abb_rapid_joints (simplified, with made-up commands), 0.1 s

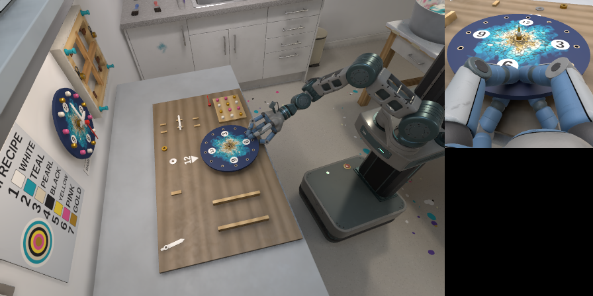R joints -55 112 56 88 -60 -7 87, 680 -134 55, 94 15 -32, -12 -73 -67, 17, tips 0 -11 154, 12 0 155, 0 24 156, -24 0 155. Torso joints 541. Base. Camera 967 509 839, -15 -62 -77, -95 31 -6
MoveAbsJ [-55.1,111.7,55.9,88.3,-60.3,-7.4,87.0], v10, fine, tool0;
g_MoveTo 16.8;
Set_thumb [0.0,-11.5,154.0];
Set_index [11.9,0.0,154.9];
Set_middle [0.0,24.4,155.6];
Set_ring [-24.1,0.0,155.2];
Set_torso [541.3];
Set_base [0.0,0.0,0.0];

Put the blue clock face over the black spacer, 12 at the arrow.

MoveAbsJ [-54.5,109.1,51.3,89.3,-53.7,-2.0,91.2], v200, fine, tool0;
g_MoveTo 35.2;
Set_thumb [0.0,-25.5,155.9];
Set_index [26.9,0.0,156.4];
Set_middle [0.0,32.8,156.1];
Set_ring [-33.0,0.0,156.2];
